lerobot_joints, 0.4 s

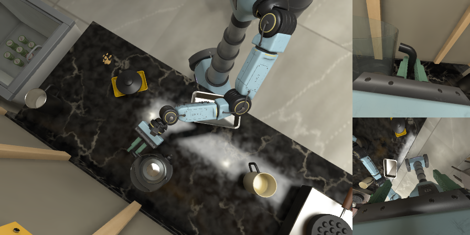R joints 148 -14 -111 38 -28 115 -125, 350 70 702, 0 0 -100, 0 -100 0, 110. L joints 28 39 -13 80 -18 -42 -120, 637 549 301, 83 52 -17, 54 -84 3, 18. Torso joints 487. Camera 467 641 1199, -4 -21 -98, -98 21 -1
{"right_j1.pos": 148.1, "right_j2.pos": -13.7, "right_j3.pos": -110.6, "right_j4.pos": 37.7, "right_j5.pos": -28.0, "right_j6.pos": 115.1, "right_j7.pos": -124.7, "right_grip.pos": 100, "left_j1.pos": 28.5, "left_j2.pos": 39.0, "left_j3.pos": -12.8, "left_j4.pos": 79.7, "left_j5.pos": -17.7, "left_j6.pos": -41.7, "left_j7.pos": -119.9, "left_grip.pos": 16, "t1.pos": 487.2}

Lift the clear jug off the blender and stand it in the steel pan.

{"right_j1.pos": 148.2, "right_j2.pos": -13.5, "right_j3.pos": -110.6, "right_j4.pos": 37.8, "right_j5.pos": -27.9, "right_j6.pos": 115.2, "right_j7.pos": -124.7, "right_grip.pos": 100, "left_j1.pos": 21.7, "left_j2.pos": 37.4, "left_j3.pos": -9.1, "left_j4.pos": 98.6, "left_j5.pos": -23.3, "left_j6.pos": -61.7, "left_j7.pos": -121.5, "left_grip.pos": 0, "t1.pos": 486.4}
